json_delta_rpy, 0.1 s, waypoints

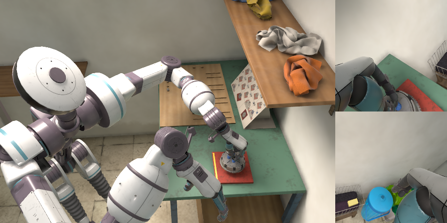R 686 100 458, 0 1 -100, 100 0 0, 119, tips 21 -14 152, 30 130 154, 6 130 155. L 556 549 127, 0 0 -100, -89 -45 0, 0, tips 15 -48 153, 31 -68 155, 9 -55 88. Base. Camera 959 -336 1351, -50 52 -69, 75 66 -4

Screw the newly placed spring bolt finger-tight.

{"right": {"position": {"x": 0.1, "y": 0.2, "z": 0.3}, "rotation": {"roll": -0.3, "pitch": 0.0, "yaw": -0.1}, "thumb": {"thumb_x": -0.1, "thumb_y": 0.0, "thumb_z": 0.0}}, "left": {"position": {"x": 0.0, "y": 0.3, "z": -0.1}, "rotation": {"roll": 0.0, "pitch": 0.1, "yaw": 0.0}, "thumb": {"thumb_x": 2.5, "thumb_y": -12.0, "thumb_z": -3.0}, "index": {"index_x": -1.3, "index_y": 10.5, "index_z": -3.9}, "middle": {"middle_x": 0.0, "middle_y": 0.0, "middle_z": -0.3}}, "base": {"forward": -0.1, "left": 0.2, "turn_left": 0.0}}
